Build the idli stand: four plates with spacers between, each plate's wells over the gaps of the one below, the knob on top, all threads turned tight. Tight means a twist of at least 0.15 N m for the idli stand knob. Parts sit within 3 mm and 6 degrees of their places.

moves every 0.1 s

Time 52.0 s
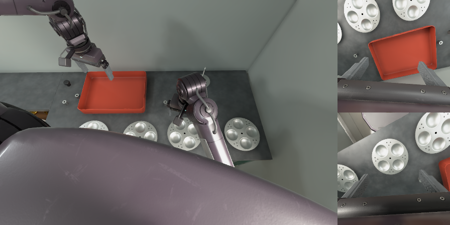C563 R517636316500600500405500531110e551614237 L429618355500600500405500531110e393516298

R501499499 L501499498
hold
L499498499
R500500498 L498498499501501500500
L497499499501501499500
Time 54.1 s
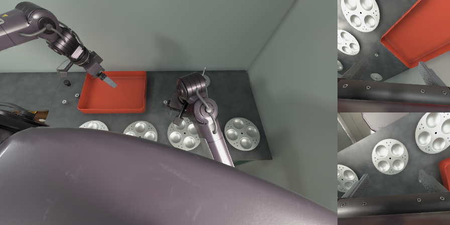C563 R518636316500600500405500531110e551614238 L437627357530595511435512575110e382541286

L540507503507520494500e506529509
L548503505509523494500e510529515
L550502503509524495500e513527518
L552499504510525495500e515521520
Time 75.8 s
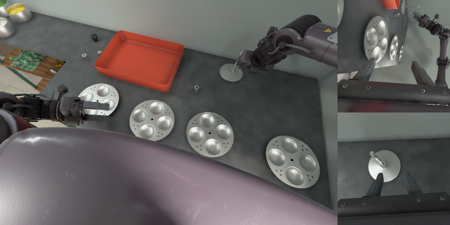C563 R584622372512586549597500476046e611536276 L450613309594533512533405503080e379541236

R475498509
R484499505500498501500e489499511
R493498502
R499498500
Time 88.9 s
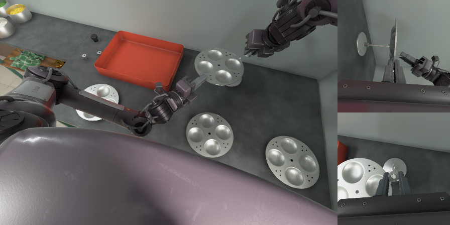C563 R577597367502587550600500496020e613524270 L535606345574500567500400500001e416579312

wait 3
R499499499
hold
R499499499
hold
hold
L505499502e507499506
L512499507
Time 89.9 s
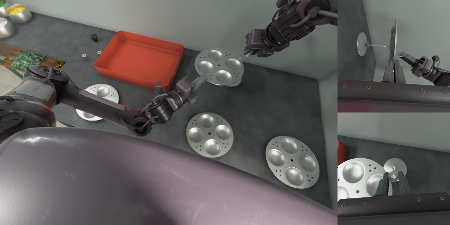C563 R577597367502587550600500495020e613524270 L536606346574500567500400500001e417579313

L522499512
L530499516
L535499519
L536499520
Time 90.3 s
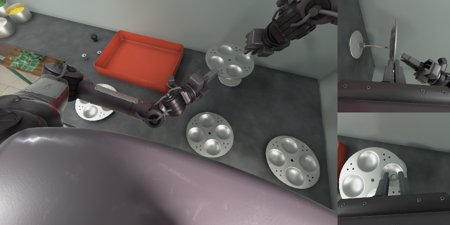C563 R576597367502587549600500495020e613523270 L548606353574500567500400500001e427581317

L533500518
L528502515e527501506
L518504510
L510506505
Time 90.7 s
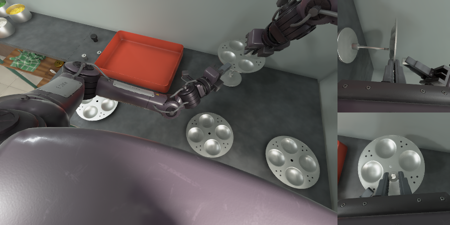C563 R576597367502587550600500496020e613523270 L560608360574500567500400500001e438582319

L504504502
L500502500
hold
hold
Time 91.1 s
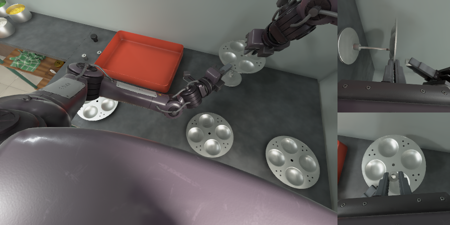C563 R576597367502587550600500496020e613523270 L562609361574500567500400500001e439583319

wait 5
L498499499
hold
L499500499
L500502499
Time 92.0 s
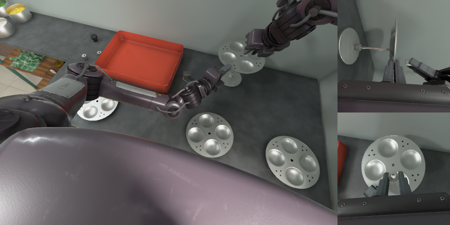C563 R576597367502587550600500496020e613523270 L561610361574500567500400500001e439583319

L500504499
L499505499
L499505499
L499504499
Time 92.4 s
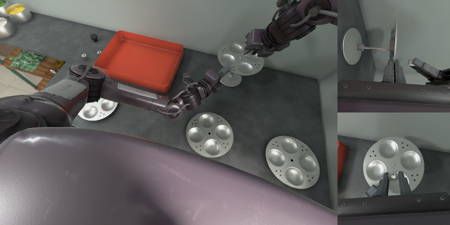C563 R576597367502587550600500496020e613523270 L561612361574500567500400500001e440584318

hold
L499500499
hold
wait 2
L499501499
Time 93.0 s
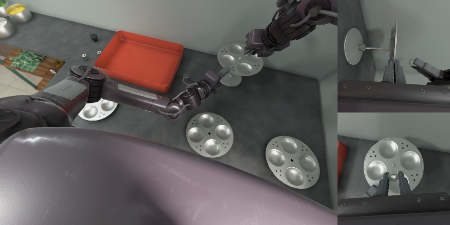C563 R576597367502587550600500496020e613523270 L561613361574500567500400500001e440585318

L499505499500500501500
L499510499499500502500
R499500500 L499514499498500502500
R499502504 L499518499497500503500
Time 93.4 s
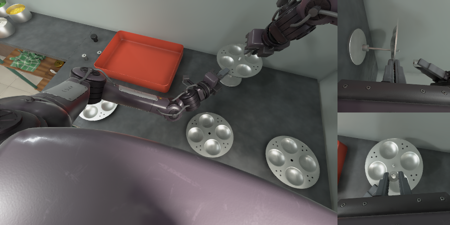C563 R576597367502587550600500495020e613524270 L561617361574502567501400501002e441586317

R500504507 L500521499496500505500
R500506510501501499500 L499521499496500505500
R499508511 L499515500497500503500
R499509511 L499516499497500503500e505501500
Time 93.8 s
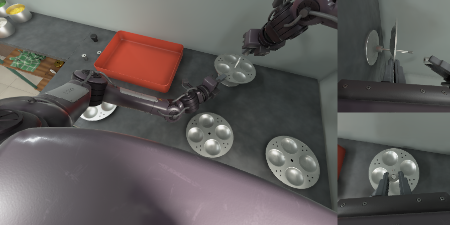C563 R576600372503587550600500495020e610525273 L561626361574511567508401507001e441587316

R500510511 L500515500498500502500e506501500
R500512508 L500512500499500501500
R500512506 L500509499499500501537
R499509503 L499506499
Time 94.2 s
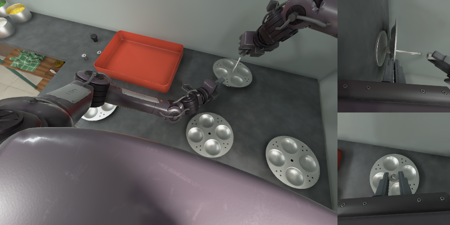C563 R576606376503586550600500495020e608528276 L562632361573515566511401510001e443588315

R499505500 L499502499
L499500499
R500500499
hold
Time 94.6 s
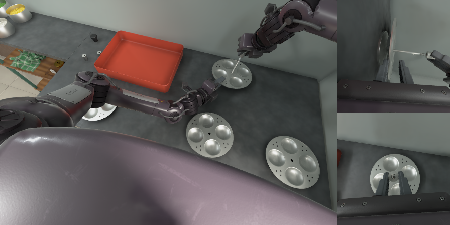C563 R576607376503586550600500495020e608529277 L562633361573515566511401510029e443588315

hold
L499499498
L497498497
L493497494
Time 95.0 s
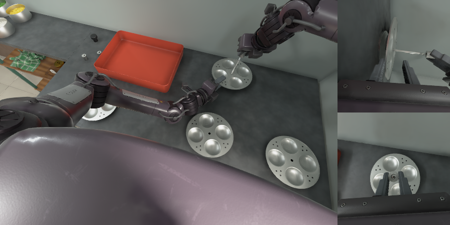C563 R576608376503586550600500495020e608529277 L561633361573515566511401510038e442588315

L489497490
L485497487
L484496486
L487496488
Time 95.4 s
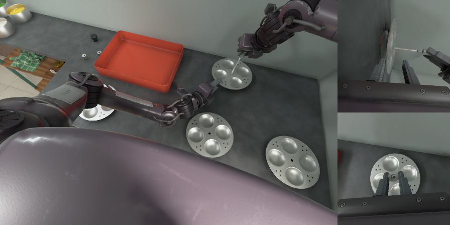C563 R576608376503586550600500495020e608529277 L555632356573515566511401510038e437588315

L491497491
L495498495
hold
hold
hold
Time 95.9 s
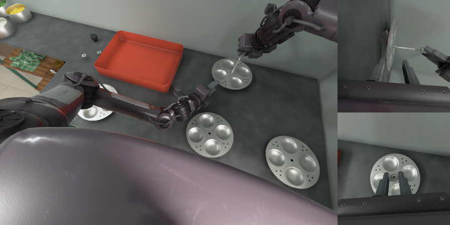C563 R577608376503586550600500495020e608529277 L553631354573515566511401510038e434588314

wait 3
R499501498
R499503498
R500505498
R500505499
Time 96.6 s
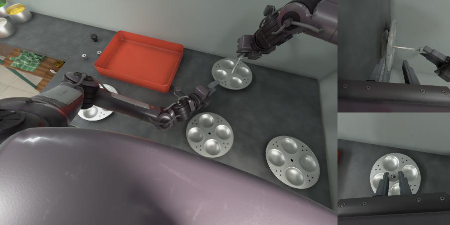C563 R576609376503586550600500495020e608530277 L553631354573515566511401510038e435588314

R500505499
R499504499
R499502499
hold
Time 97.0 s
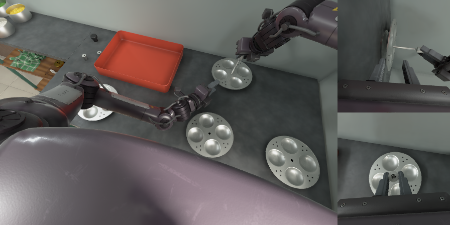C563 R576611376503586550600500495020e608531277 L553631354573515566511401510038e435588314

hold
R500502498 L495493501501500502507
R500507499 L488485503502500505500e488486508
R500513499 L475478506502500509500e475476510
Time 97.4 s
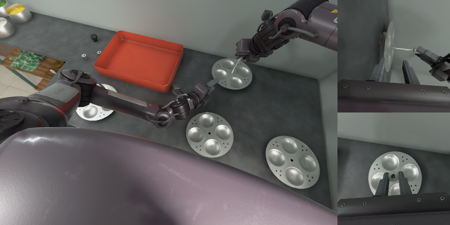C563 R576613376503586550600500495020e608531278 L551628354573517567515401509038e432585316

R499517499 L463474510502499512500e462468507
R499520499 L452476513503500514500e454463501
R499522499 L445481514503501515500e451461494
R499523498 L441486516503501515500e451461487
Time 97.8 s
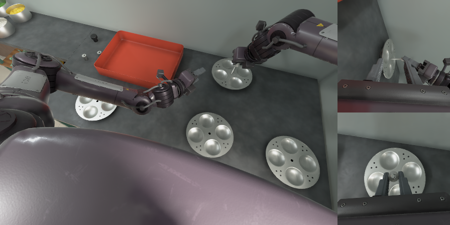C563 R577622376503586550600500495020e607536279 L531618360568529568535406505045e412569315

R500522499 L441489516502501516500e454461481
R500520499 L440491516502501516500
R500517498 L440492516502502515500
R500512499 L440495516502503516500
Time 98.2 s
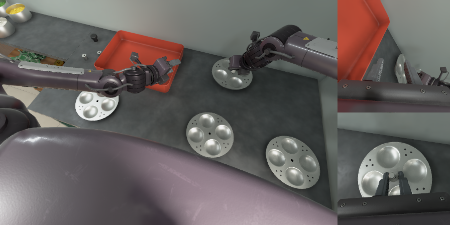C563 R577631376503586550600500495020e606541280 L504614367561542567556417502045e393553304

R500509498500500500518 L439496517502503516500
R500505499 L440497516501503516500
L439498516501503516500
L439499516500504515500
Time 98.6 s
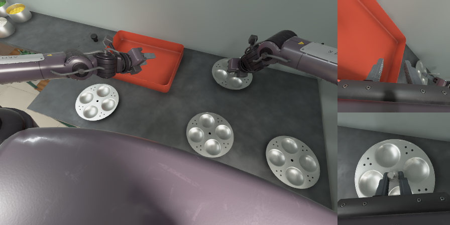C563 R577634376503586550600499495023e606542280 L477613374552555566574433497045e382544288

L439500516500504515500
R501500498 L440500516500505515500
R501499498 L440501516500505516500
R501495497 L440501516500505516500
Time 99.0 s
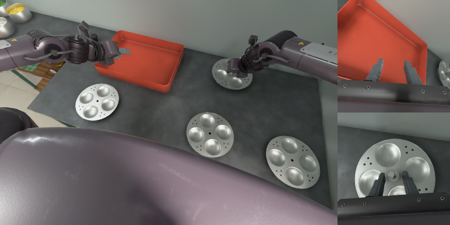C563 R577634376503586550600500495038e606542280 L450614381542566562587452491045e379540279

R501490496e501493500 L439502515499506515500
R500483493e504487497 L440503515498506514500e500502502
R499476490e506487494 L439504516499506515500e502504506
R498473488500500501500e508486491 L440506515499506515500
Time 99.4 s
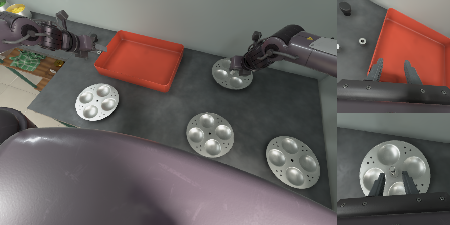C563 R577627374503586550600499495038e609537278 L422615388532576557595473483045e379540278

R495473487500500502540e508489491 L440507515498506515500
R484478485501500505540e507494493 L442510514497507514500
R470484482502501508540e507498492 L445514514497507513500
R455491479502501512540e506503493 L455515511498506511500
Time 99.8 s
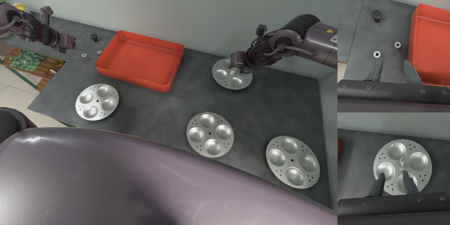C563 R569617367497586552600507494046e613534273 L396620394521584551596492474045e381542286

R445497476502501516534e504509497 L468514507498504509500
R441499474502501518500e503513499 L482509503499502506500
R439498474502501518500e501515501 L494503500
R439498475502501518500e499516503 L499500499
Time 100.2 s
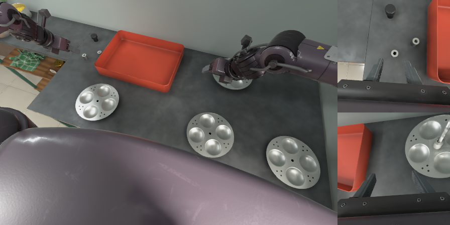C563 R544616356477581554595532493080e615538272 L387625396516586548595499470045e384543290

R439498475501501518500
R439498474500500518500
R440498474500500518500
R440497474500500518500
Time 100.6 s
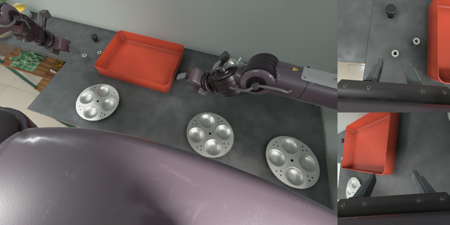C563 R517616345457572555582556492080e613547274 L386626397516586548595499470045e384544291

R440497474499499518500e485522511
R440497474499499518500
R440497474499499518500
R441497473498499518500
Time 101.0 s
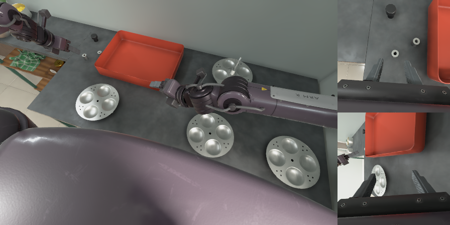C563 R490615333438559552564576491080e606559278 L387625397516586548595499470045e384543291

R441497473497498517500 L501498498
R441497473497498517500e469529510
R442496474497498517500
R447497476497497516500
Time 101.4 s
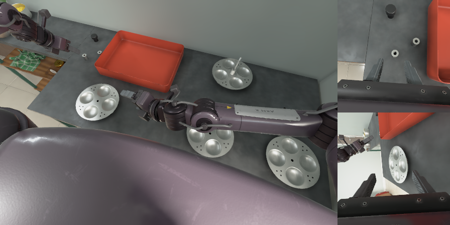C563 R463614322424543548543590487080e593572282 L387625396516586548595499470045e384543290

R455497479497497513500
R470498484498498509500
R483498490499499506500
R493499495
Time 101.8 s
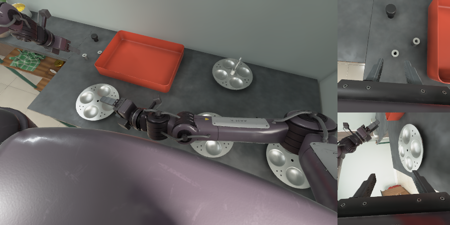C563 R449613315416533544529594485080e584580281 L387625396516586548595499470045e384543290

hold
hold
hold
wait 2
R502499499 L502499498
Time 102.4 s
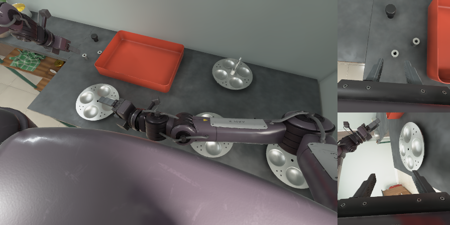C563 R448613315416533544529595485080e583581281 L387625396516586548595499470045e384543291

hold
L501498499
hold
hold
R499504500501500501500 L502503501500500501500
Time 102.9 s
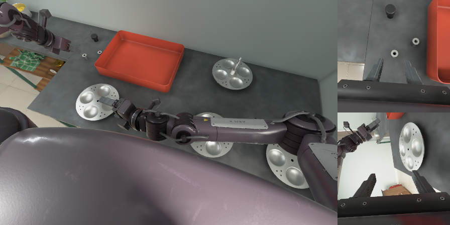C563 R448613315416532544529595485080e584581281 L387625397516586548595499470045e384543291

R498511500502500502500 L503507503
R496520500502500504500 L504514507
R494526501503501506500e487516494 L505519511500499500500
R491529503504501506500 L506522511
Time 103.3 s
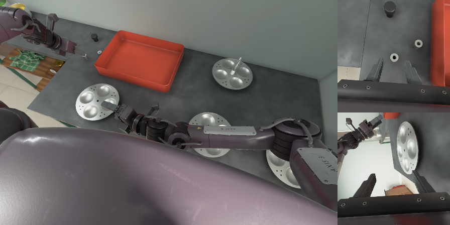C563 R446623316415525546522597489080e580585279 L389633401515587548596500471045e387545295

R489530505504501506500 L505521510500499501500
R487524505503501505500 L503518507
R486517506502501504500 L502515504500500500460
R487509507501500503500 L501511502501500500460
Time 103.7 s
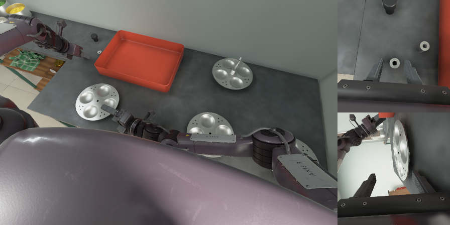C563 R440633319413517547515599492079e571593275 L390641404514587548596500471045e391549301

R488504506 L502507501501500500460
R488502506 L501503500
R487501507 L501501499500500500468
R487501507
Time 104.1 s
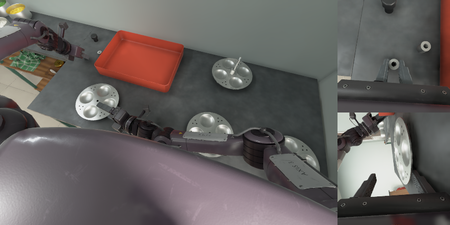C563 R434633322413516547514599492079e564594276 L390642405514586548596500471019e392551303

R488501506500500500460
R492501504500500500460
R496502502500500499460
R498502501499500498500
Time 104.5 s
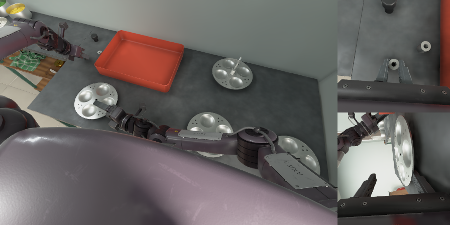C563 R431633324413517547515599492076e561594276 L390642405514586548596500471019e392551302

R498502501498500497500
R498500501498500497460
R499499500498500496460
R500499500499500497460 L500496499
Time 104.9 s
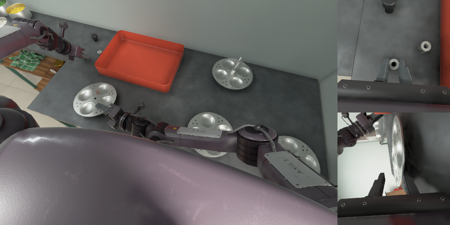C563 R430634324415523547520597489039e560593277 L390642405514586548596500471019e392550302

R500500500499500497500 L500490499
R500500499499500498500 L501480499
R500498498499500499500 L503472497
L509466497500502501500
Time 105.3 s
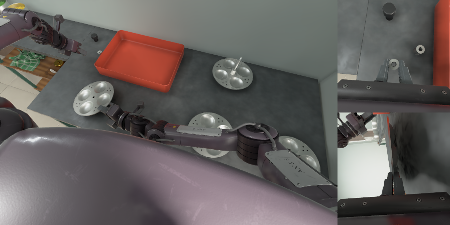C563 R430634324415526546522597488002e560592278 L391633404514587548596501471019e390548300

L518462497499503501500
R501499499500500500500 L531461496499505500500
R501495499501500501500 L542461494499506500500
R501488498502500503500 L550465493499507500500e501491502
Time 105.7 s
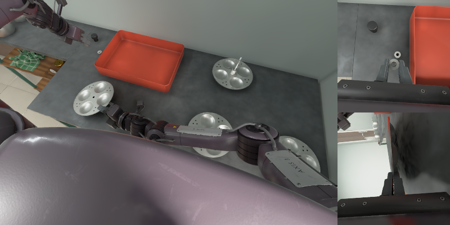C563 R430633324415524546521597489002e561592278 L406617403517587546593501463019e388544297

R501479498503500505500 L555470493499507500500
R502472499504500507500 L559475493500507500500
R502469499505500508500e505496504 L561479492500508500500
R501472498504500507500 L561481492499508500500
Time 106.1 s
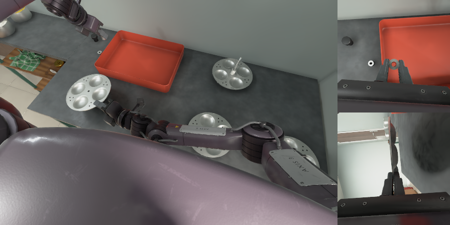C563 R431621324413513547512599494002e563591279 L432606401522587543588501453019e390542300

R501478498503500505500 L561484492499507500500
R501487499502500503500 L562487492500507500500e517496521
R501494499 L563488492500507500500e519496522
R500497498501500501500 L563490492500507499500e523498523
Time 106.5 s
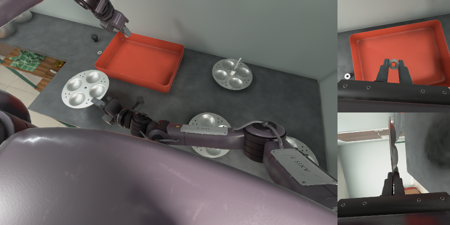C563 R431617324413509548508600495002e564590279 L459601398527588540583501444019e397540309

L563492492500508499500e527499524
L563492492500508500500e529496524
R501499499 L563493492501507500500
L563495492501507499500
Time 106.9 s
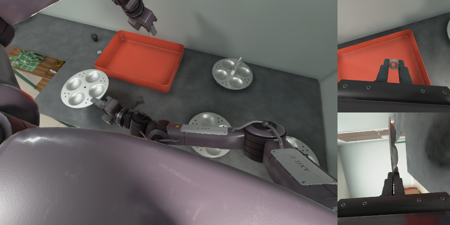C563 R431617324413509548508600496002e564590279 L487598396531587537576501435019e409539319

L563497491500507499500
L562497491500507500500
L558497492501507500500
L546498494501505499500
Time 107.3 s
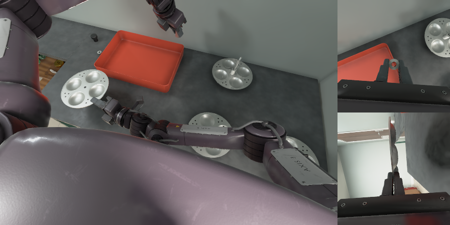C563 R430617324413509548508600496002e563590279 L513598393535587534568500427019e425539328

L532498495501504499500
L516498497
L505499498
hold
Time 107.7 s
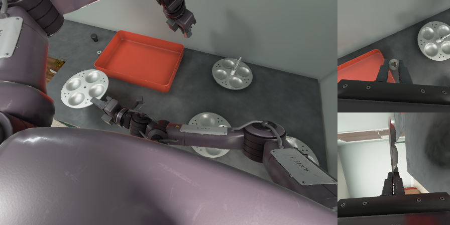C563 R430617323413509548508600496002e563590279 L519598393537587533566500425019e431539330

hold
B500501499
B500504493
B499511483
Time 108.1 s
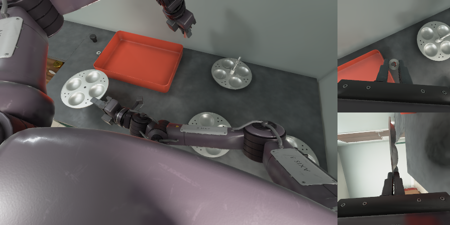C563 R430617324413509548508600496002e563590279 L519598393537587533567500425019e431539330

B498519471
B498527459
B498534449
B497539440
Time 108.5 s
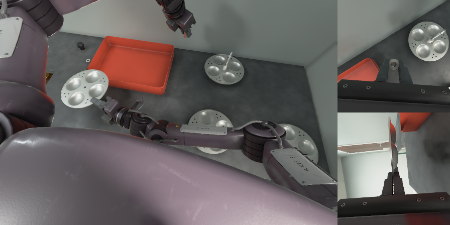C563 R430617324413509548508600496002e564590280 L519598393537587533567500425019e430539328

B497543433
B498546429
B498548426
B498548425
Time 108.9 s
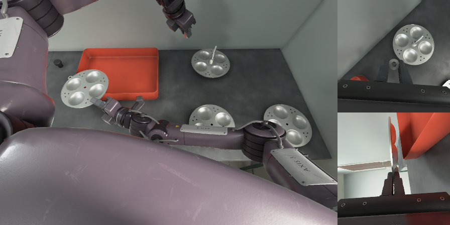C563 R430617324413509548508600496002e564590280 L519598393537587533567500425019e431539328

B498548426
B498545430
B498542435
B498537443
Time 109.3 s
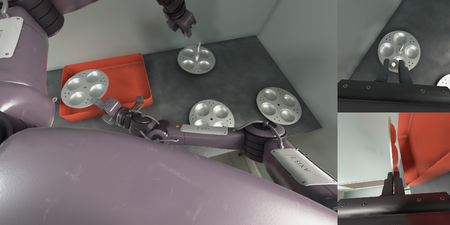C563 R431617324413509548508600496002e565590280 L520598393537587533567500425019e432539328

B498531452
B498524462
B498517473
B499509485
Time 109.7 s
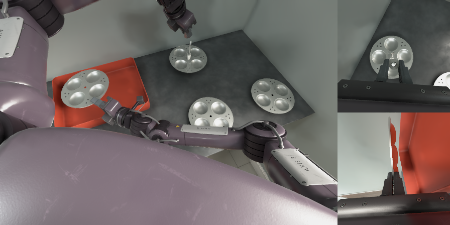C563 R431617323413509548508600496002e564590279 L520598392537587533566500425019e432539329

hold
hold
hold
hold
